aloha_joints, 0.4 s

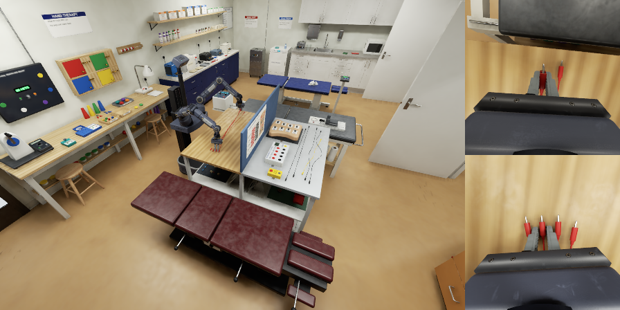R joints 14 54 4 67 -51 56 -86, 608 -390 15, 8 -34 -94, -98 -22 0, 17. L joints 24 40 0 81 -49 52 -83, 507 491 44, -1 34 -94, 100 1 0, 11. Torso joints 522. Base. Camera 1451 -1737 1270, -34 69 -64, 90 43 -2
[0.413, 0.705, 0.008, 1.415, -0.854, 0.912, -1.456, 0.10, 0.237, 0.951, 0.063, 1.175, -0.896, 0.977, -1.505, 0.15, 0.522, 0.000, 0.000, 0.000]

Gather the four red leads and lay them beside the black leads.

[0.413, 0.705, 0.008, 1.415, -0.854, 0.913, -1.457, 0.00, 0.238, 0.953, 0.063, 1.173, -0.896, 0.977, -1.506, 0.00, 0.522, 0.000, 0.000, 0.000]
